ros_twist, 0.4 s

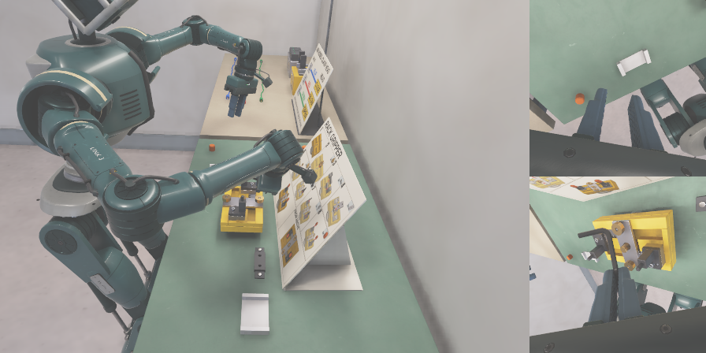R 454 -155 198, -19 63 -75, -7 -77 -63, 4. L 366 248 204, -22 -11 -97, -59 -78 22, 26. Base. Camera 435 -957 705, 3 85 -53, 100 -1 5

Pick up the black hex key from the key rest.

right_twist: {linear: {x: 0.006, y: 0.100, z: 0.033}, angular: {x: 0.53, y: -0.33, z: 0.37}}
right_gripper: {position: 0.000}
left_twist: {linear: {x: 0.045, y: -0.043, z: 0.039}, angular: {x: -0.35, y: 0.02, z: -0.63}}
left_gripper: {position: 0.026}
cmd_vel: {linear: {x: 0.000, y: 0.000}, angular: {z: 0.000}}
